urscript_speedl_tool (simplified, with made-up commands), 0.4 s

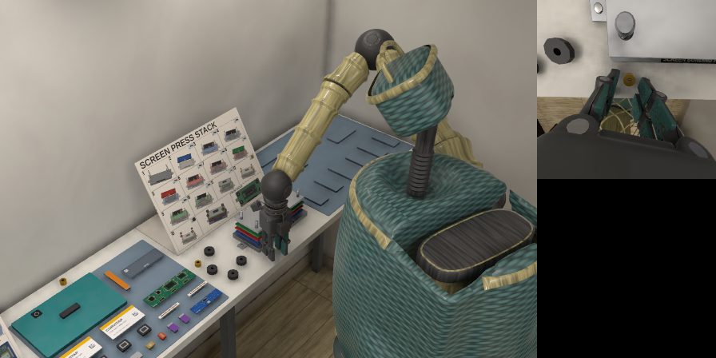R 31 1282 1396, 0 100 0, 83 0 56, 33. Base. Camera 1306, 1 59 81, 100 -1 0

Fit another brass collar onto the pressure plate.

speedl(in_tool([0.000, 0.000, 0.010, 0.00, 0.00, 0.00]), a=5)
rq_move(181)
set_base([0.000, 0.000, 0.000])
